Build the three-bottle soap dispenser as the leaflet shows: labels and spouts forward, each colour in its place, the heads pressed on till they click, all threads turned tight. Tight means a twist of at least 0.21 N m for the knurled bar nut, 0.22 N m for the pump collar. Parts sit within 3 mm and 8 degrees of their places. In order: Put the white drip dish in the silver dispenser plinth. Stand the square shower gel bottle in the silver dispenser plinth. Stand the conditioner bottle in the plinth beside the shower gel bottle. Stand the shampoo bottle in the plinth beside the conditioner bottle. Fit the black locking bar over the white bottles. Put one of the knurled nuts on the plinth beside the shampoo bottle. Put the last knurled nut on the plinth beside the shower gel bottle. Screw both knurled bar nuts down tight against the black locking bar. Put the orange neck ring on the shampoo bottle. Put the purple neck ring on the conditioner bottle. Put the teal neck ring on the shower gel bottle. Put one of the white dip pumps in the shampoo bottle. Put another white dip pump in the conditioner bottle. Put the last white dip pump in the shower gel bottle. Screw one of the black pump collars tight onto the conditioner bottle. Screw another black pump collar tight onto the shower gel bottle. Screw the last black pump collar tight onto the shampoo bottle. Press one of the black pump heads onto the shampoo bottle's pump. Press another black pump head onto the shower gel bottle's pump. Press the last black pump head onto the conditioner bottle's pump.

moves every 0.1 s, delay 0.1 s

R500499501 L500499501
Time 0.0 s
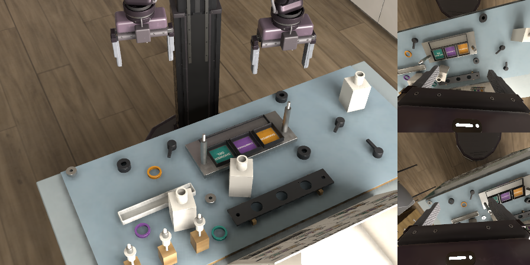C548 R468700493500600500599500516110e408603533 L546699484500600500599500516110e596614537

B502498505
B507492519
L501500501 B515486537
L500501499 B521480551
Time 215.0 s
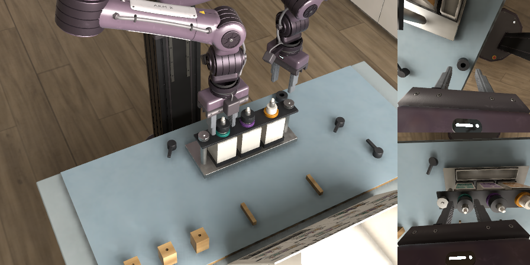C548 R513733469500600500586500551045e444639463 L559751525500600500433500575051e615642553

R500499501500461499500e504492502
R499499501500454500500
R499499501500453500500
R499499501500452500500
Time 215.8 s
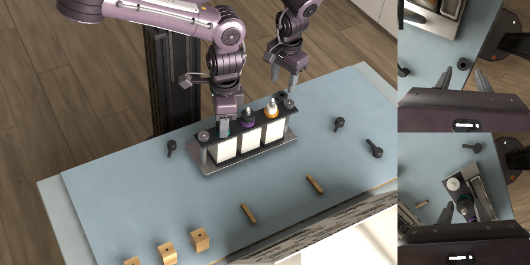C548 R513733469500600501475499597045e446632464 L559751525500600500433500575051e615643553

R500499501500452500500
R499499500499453500500
R499500501500456499500e504491503
R499499501500473499500
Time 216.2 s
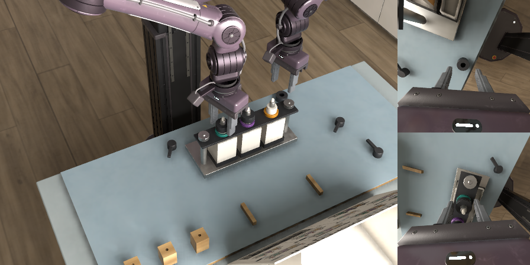C548 R513733469500600500417500556045e448627466 L559751525500600500433500575051e615642553

R499499501500491500500
hold
R499500501500500500478
hold
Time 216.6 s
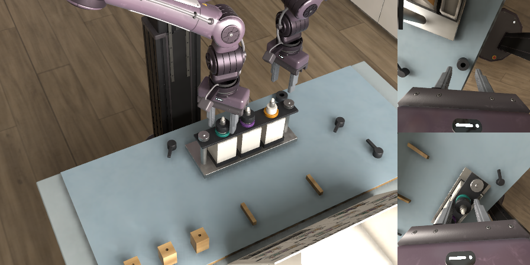C548 R513733469500600501409500542045e448627466 L559751525500600500433500575051e615642553

hold
hold
hold
hold
R500499501500503500500
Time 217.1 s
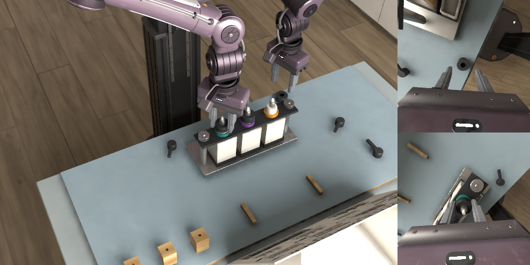C548 R513733469500600500409500542034e448627466 L559751525500600500433500575051e615642553

R500499501500516500500
R499500500500531500500
R499500500500537500500e498507498
R499499500499538500500
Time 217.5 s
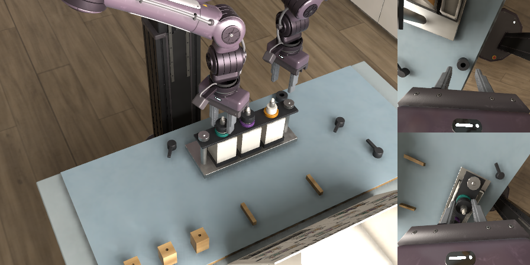C548 R513733469500600501426499568034e447629465 L559751525500600500433500575051e615643553

R499499500499539500500
R499500500500536500500
R499500500500522500500
R499499501499508500500
